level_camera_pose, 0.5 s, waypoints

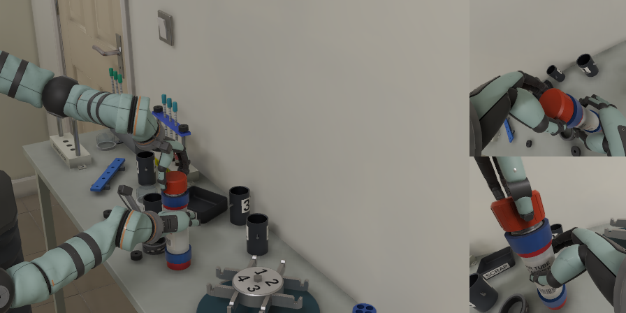R -142 776 1399, -7 50 86, 100 0 8, 41, tips 14 13 104, 18 67 105, 5 67 106. L -143 682 1406, 0 100 0, -54 0 -84, 50, tips 12 -6 104, 18 -70 106, 4 -68 105. Base. Camera 1712, -1 41 91, 100 2 0
R464694600493550586600500508041t500500500i500500500m500500500 L464671602500600500446500416050t500500500i500500500m500500500 B500500500

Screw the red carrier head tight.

R464695600493550586600500508026t502542483i499471491m500485497 L464671602499600500400499497031t505454485i499530492m501517495
